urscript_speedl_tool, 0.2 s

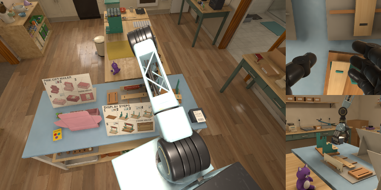R 71 1064 797, 0 100 2, -8 -2 100, 62, tips 0 -44 176, 30 42 178, 0 42 178, -30 42 178. Camera 1215, 0 80 59, 100 0 0

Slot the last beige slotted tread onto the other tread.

speedl(in_tool([0.223, 0.072, 0.051, 0.04, 0.00, -0.11]), a=5)
rq_move(149)
set_thumb([0.000, 0.000, 0.000])
set_index([0.000, 0.000, 0.000])
set_middle([0.000, 0.000, 0.000])
set_ring([0.000, 0.000, 0.000])
